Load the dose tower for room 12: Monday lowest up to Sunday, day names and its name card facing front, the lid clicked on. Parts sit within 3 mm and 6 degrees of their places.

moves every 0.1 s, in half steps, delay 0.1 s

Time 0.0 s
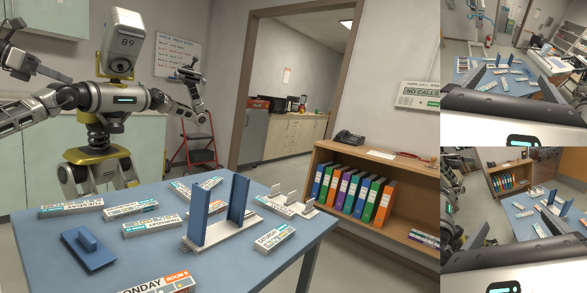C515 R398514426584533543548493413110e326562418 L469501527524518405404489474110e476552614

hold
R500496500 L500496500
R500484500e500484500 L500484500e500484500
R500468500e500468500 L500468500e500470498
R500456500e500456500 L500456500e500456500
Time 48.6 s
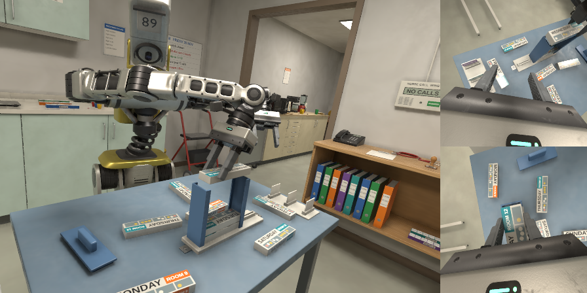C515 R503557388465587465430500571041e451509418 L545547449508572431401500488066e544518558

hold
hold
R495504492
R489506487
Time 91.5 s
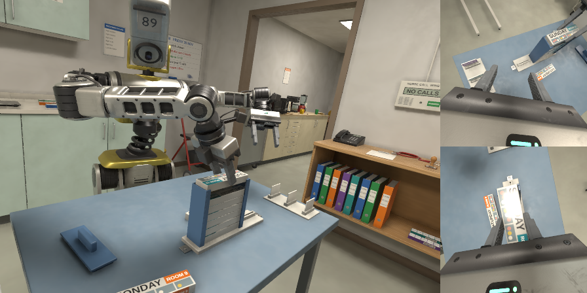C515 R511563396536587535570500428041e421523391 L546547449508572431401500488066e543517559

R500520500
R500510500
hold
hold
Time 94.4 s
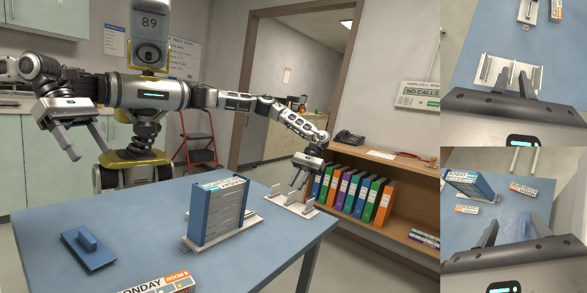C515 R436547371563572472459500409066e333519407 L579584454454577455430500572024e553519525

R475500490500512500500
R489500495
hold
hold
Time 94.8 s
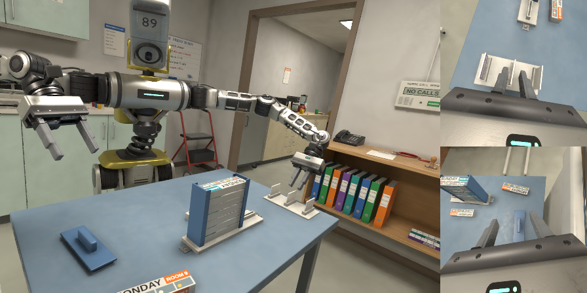C515 R433547370562572468454500411066e331518409 L579584454454577455430500572024e553519525

hold
L496508496
L493518493
L489528491
L489534489
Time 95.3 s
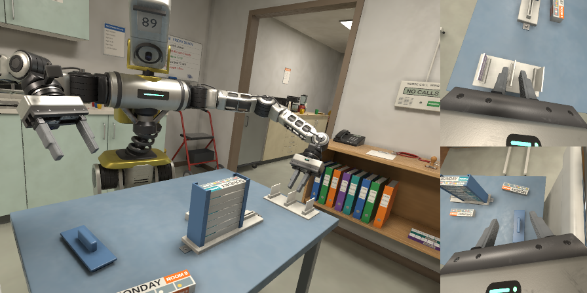C515 R433547370562572468455500411066e331518409 L578588453454577455430500572024e554520524

L491528491
L495518494
L498510498
hold
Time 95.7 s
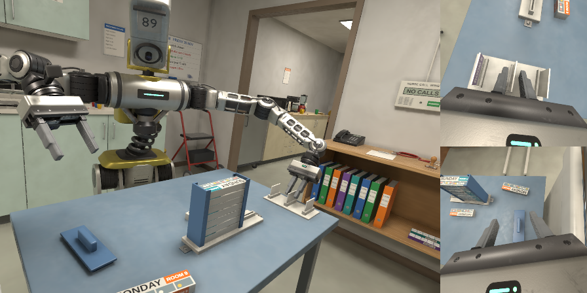C515 R433547370562572468455500411066e331518409 L576592452454577455430500572024e554522522

hold
L500498500500500500476
hold
L500500500
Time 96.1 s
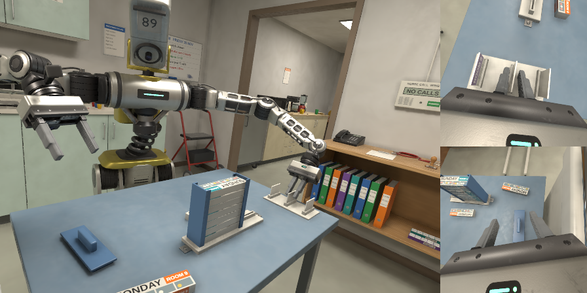C515 R433547370562572468455500411066e331518409 L576592452454577455430500572002e554522522

hold
hold
hold
L500492500
L500482500
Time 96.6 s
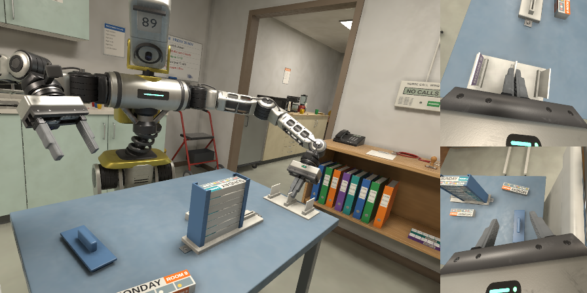C515 R433547370562572468455500411066e331518409 L576592452454577455430500572002e554522523

L498474498
L493472495
L483472486
L468478475
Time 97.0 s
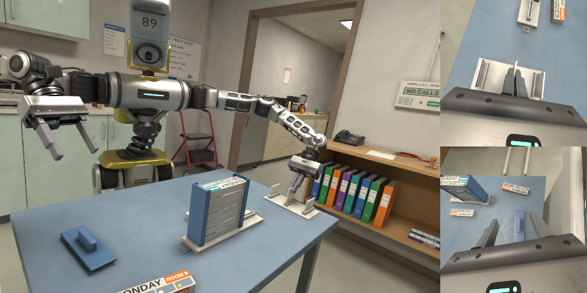C515 R433547370562572468455500411066e331518409 L574586450454577455430500572002e553519525

L446484455
L428488440
L417490431e500484480
L413490430e499480472
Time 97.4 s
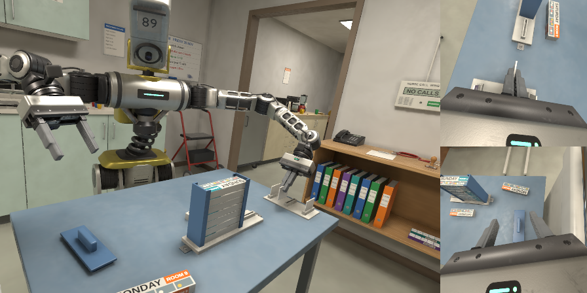C515 R433547370562572468455500411066e331518409 L557583436454577455430500572002e553516523

L411490430e499480464
L413490430
L417490433
L426492439
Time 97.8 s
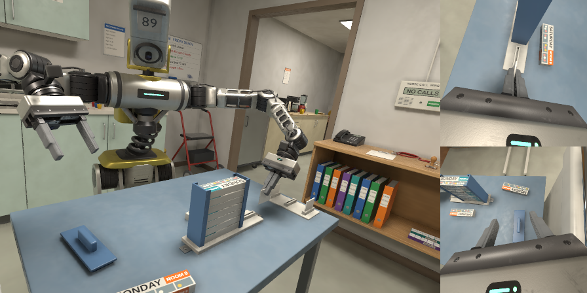C515 R433547370562572468455500411066e331518409 L541581423454577455430500572002e553512514

L441506453
L459522468
L480526484
L495520494
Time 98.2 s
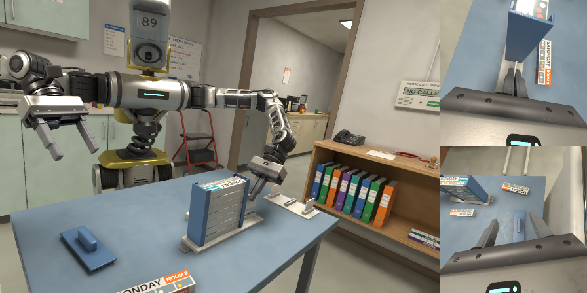C515 R433547370562572468455500411066e331518409 L531584415454577455430500572002e552513506

L500512500
L500506500
hold
hold
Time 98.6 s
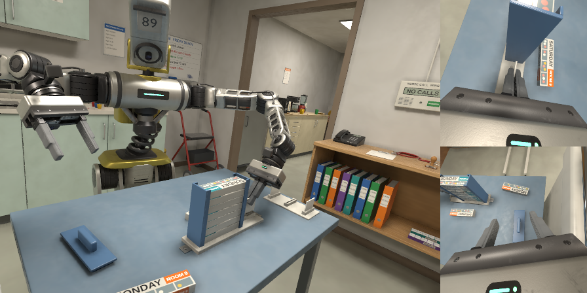C515 R433547370562572468455500411066e331518409 L531586415454577455430500572002e552514506

hold
L500502500504500498500
L500502500505500493500
L500502500507500491500e495478484
L498502500507500493500
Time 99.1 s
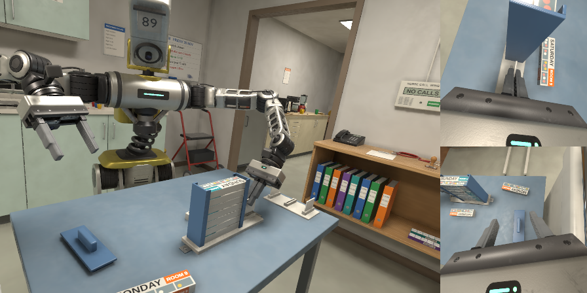C515 R433547370562572468455500411066e331518409 L531587415458580458430500572002e551512504

L498504498
L500508500
L500508500
L498506498
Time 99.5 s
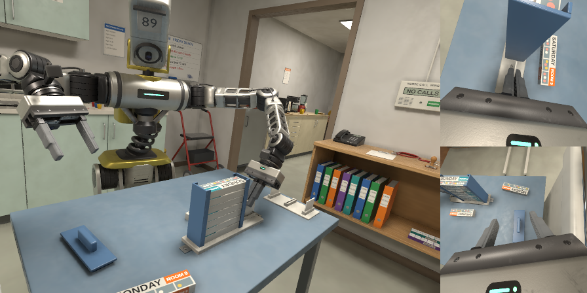C515 R433547370562572468455500411066e331518409 L531588415458581459430500572002e551511502

L498504498498502500500
L500504498496500502500
L502504500495500507500
L502506502495500507500
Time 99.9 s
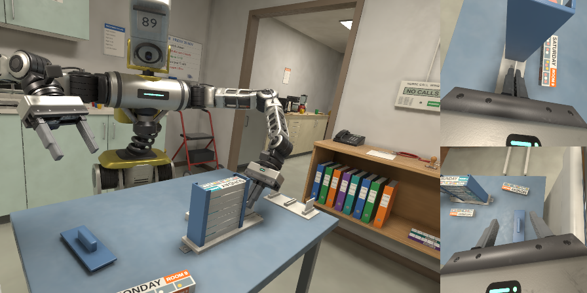C515 R433547370562572468455500411066e331518409 L531589415456579458431500572002e551514503

L502510502495500507500
L502510502
L500508502498500502500
L500506500
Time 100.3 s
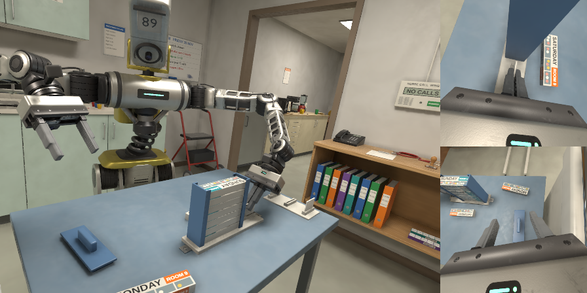C515 R433547370562572468455500411066e331518409 L531591415454577456431500572002e552517504

hold
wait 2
L500502500500500500516
hold
hold
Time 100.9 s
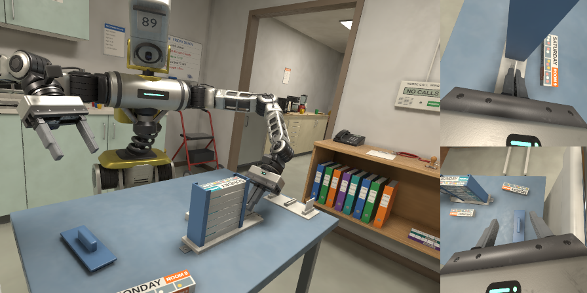C515 R433547370562572468455500411066e331518409 L531591415453576455431500572018e552517504

hold
R500506500500500500470 L500492500
R500516500500502500500 L500480500
R500536502500506502500 L502456504500496500500
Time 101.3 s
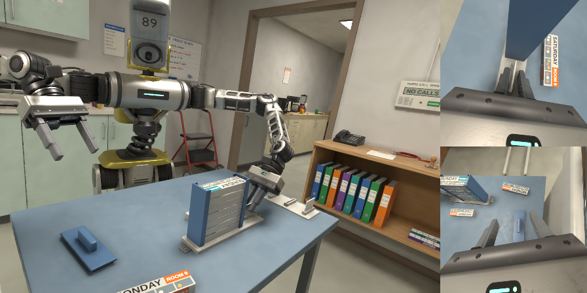C515 R433548370562572468454500411049e331518409 L531590415453576455431500572018e552516505

R502558504502510502500 L505430514500490500500
R502578504502514504500 L513414529498476500540
R502594504502518504500 L519412548498460502540
R505602506502518504500 L526416564498450502540e497476619
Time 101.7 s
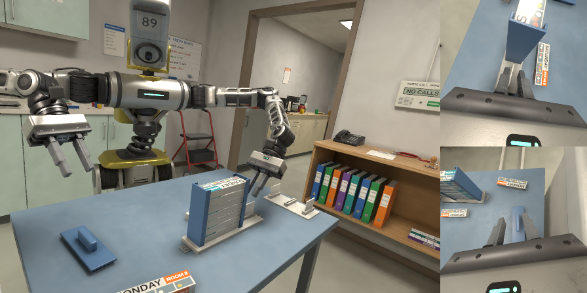C515 R433562370557574464447500415036e332520408 L533574420460576449422501562033e552506519

R502602504502518504500 L529426574496444502518e490508631
R506588499502514504500 L531434575496440502500e482530626
R512570495502510504500 L531436573496438502500e474542613
R513550491 L531442569496442502500
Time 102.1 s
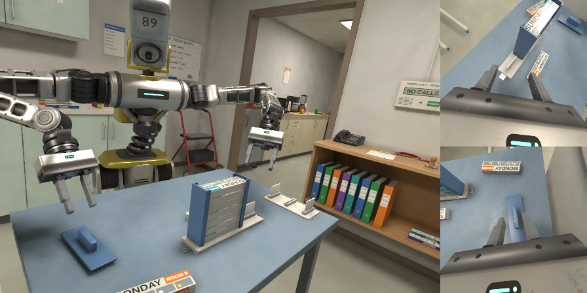C515 R434583371551576460437500422036e338525402 L540558436484574434403501524066e549511546

R511532491500502500500 L528452562496452502500
R507516493500502500500 L520464546498464500500
L515478529500476500500
L509488515502488500500
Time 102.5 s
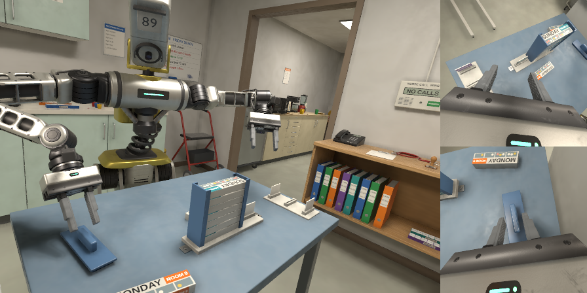C515 R436589369549577459436500423036e340527400 L545548447506571430400500491066e544517558

hold
L500500502
hold
hold
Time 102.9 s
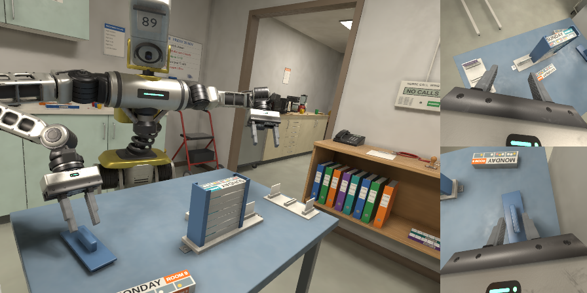C515 R436589369549577459436500423036e340527400 L545547449509572431401501488066e543517558

hold
hold
R500502500
R502508496
